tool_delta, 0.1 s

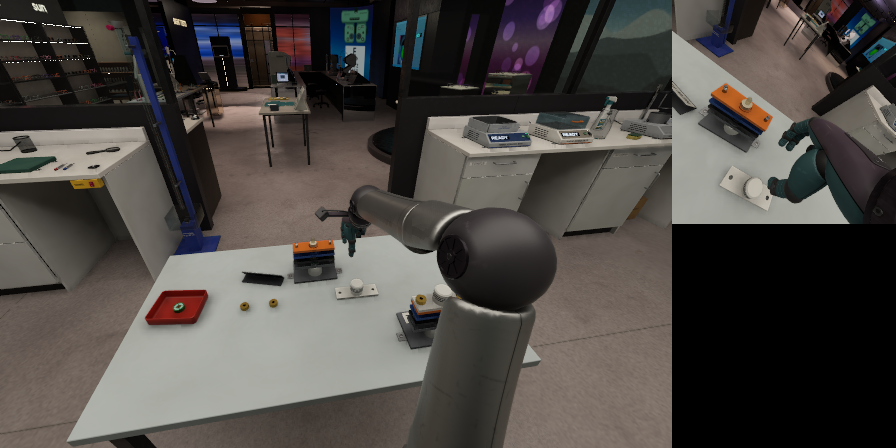R 40 490 636, 0 100 0, -14 0 99, 49, tips 15 15 124, 23 78 125, 6 79 125, -10 40 67, -22 39 60. Base. Camera 672, 0 54 84, 100 0 0

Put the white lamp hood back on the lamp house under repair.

R476479546501500500501t500500500i500500500m499500500r500500500l500499500
